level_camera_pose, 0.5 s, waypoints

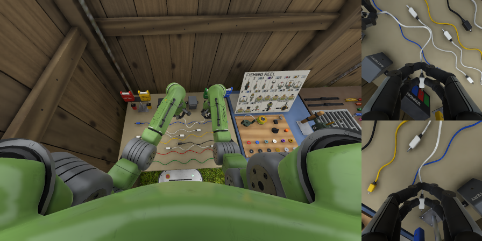R 188 754 415, 0 100 1, -76 0 65, 0, tips 19 -4 146, 18 5 146, -18 11 145, -18 -11 145. L -7 704 392, 7 99 8, -67 10 -74, 0, tips 18 3 146, 18 -6 146, -18 -10 145, -18 12 145. Base. Camera 815, 0 90 45, 100 0 0
R547688354500600501424500565000t500500500i500500500m500500500r500500500 L498676348507599508433510426000t500500500i500500500m500500500r500500500 B500500500

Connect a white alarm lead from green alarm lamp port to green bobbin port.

R547686352500600501401500515000t500539466i500449448m500449455r500549457 L507664344517598505405518474000t500462468i500552449m500550454r500450456 B499500500
